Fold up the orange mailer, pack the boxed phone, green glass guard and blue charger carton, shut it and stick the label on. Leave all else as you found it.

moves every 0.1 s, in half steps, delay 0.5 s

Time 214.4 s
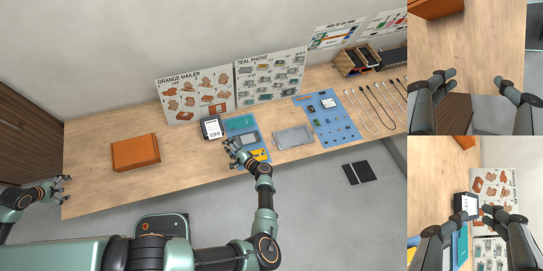C567 R522732335440541569488410543023t500479646i512519647m488519647e537671228 L331739286507595530508529405066t500542645i512459647m488459647e306695193

R482558529514502493500
R484560531514502493500
R486560530514500491500
R486558530514500491500
R483542535
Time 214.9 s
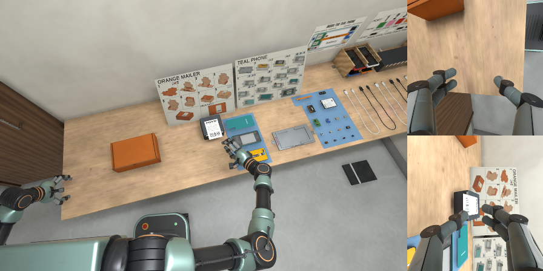C567 R522736337441539570487409539023t500479646i512519647m488520647e535674229 L332739286507595530508529405066t500542645i512459647m488459647e306695193

R476524538
R479510535
R485502526
R488498520
R490498520
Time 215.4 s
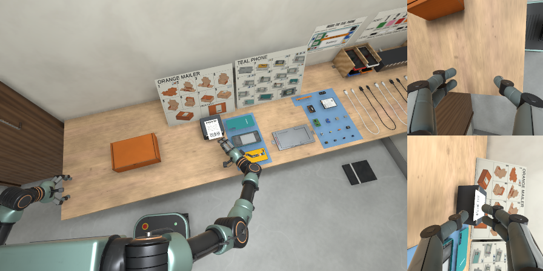C567 R518753348444534576480406527023t500479646i512519647m488520647e517692244 L332739286507595530508529405066t500542645i512459647m488459647e306695193

R493498513
hold
hold
hold
hold
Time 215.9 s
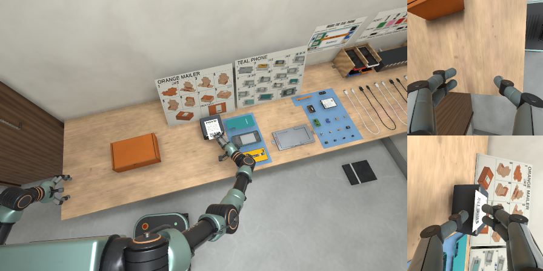C567 R513755356444534576480406528023t500479646i512519647m488520647e512693253 L332739286507595530508529405066t500542645i512459647m488459647e306695193

hold
Rt500506500i500494500m500495500
hold
Rt500506500i500494500m500495500
Rt500506500i500494500m500495500
Rt500506500i500494500m500495500
